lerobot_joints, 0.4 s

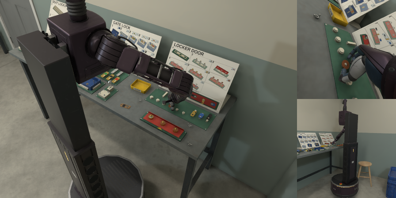R joints 54 33 -115 65 -39 6 104, 456 -122 810, 1 0 -100, 55 84 1, 21, tips 13 16 90, 14 63 91, 5 36 62, -8 34 55, -18 33 50. Torso joints 854. Base. Camera -311 -772 1803, 49 54 -68, 74 -67 0
{"j1.pos": 54.3, "j2.pos": 32.9, "j3.pos": -114.8, "j4.pos": 65.3, "j5.pos": -38.5, "j6.pos": 6.0, "j7.pos": 104.2, "grip.pos": 26, "thumb_x.pos": 13.3, "thumb_y.pos": 15.9, "thumb_z.pos": 90.1, "index_x.pos": 13.9, "index_y.pos": 62.8, "index_z.pos": 91.3, "middle_x.pos": 5.5, "middle_y.pos": 36.1, "middle_z.pos": 62.3, "ring_x.pos": -8.0, "ring_y.pos": 33.7, "ring_z.pos": 55.3, "little_x.pos": -17.8, "little_y.pos": 33.2, "little_z.pos": 50.1, "t1.pos": 854.2, "forward.pos": 0.0, "left.pos": 0.0, "turn_left.pos": 0.0}

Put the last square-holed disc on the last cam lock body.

{"j1.pos": 54.3, "j2.pos": 32.9, "j3.pos": -114.8, "j4.pos": 65.3, "j5.pos": -38.5, "j6.pos": 6.0, "j7.pos": 104.2, "grip.pos": 15, "thumb_x.pos": 14.3, "thumb_y.pos": 20.9, "thumb_z.pos": 90.1, "index_x.pos": 14.0, "index_y.pos": 54.3, "index_z.pos": 91.3, "middle_x.pos": 5.5, "middle_y.pos": 36.1, "middle_z.pos": 62.4, "ring_x.pos": -8.0, "ring_y.pos": 33.6, "ring_z.pos": 55.3, "little_x.pos": -17.3, "little_y.pos": 33.2, "little_z.pos": 49.3, "t1.pos": 854.2, "forward.pos": 0.1, "left.pos": -0.1, "turn_left.pos": 0.0}
